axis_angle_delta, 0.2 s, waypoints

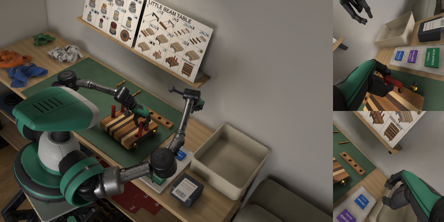R 658 -134 1139, 0 0 -100, 90 43 0, 26, tips 15 26 125, 24 68 126, 7 67 125, -10 40 66, -21 39 60. L 501 27 1000, 1 0 -100, -86 51 -1, 13, tips 14 -32 124, 25 -60 126, 6 -59 125, -10 -43 56, -22 -42 50. Base. Camera -320 -886 2232, 55 50 -67, 76 -64 14

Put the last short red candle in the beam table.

right position: 0.0 0.0 0.0; gripper: 2.6; thumb: 0.0 0.0 0.0; index: 0.0 0.0 0.0; middle: 0.0 0.1 0.0; ring: 0.0 0.0 -0.1; little: 0.0 0.0 0.0
left position: -0.3 1.2 -0.2; rotation: -0.84 -0.55 0.06 0.7; gripper: 0.0; thumb: 0.3 -1.4 -0.4; index: -0.2 1.0 -0.3; middle: 0.0 0.4 -0.2; ring: 0.0 0.0 0.0; little: 0.1 0.1 0.1
base: 0.0 0.0 0.0
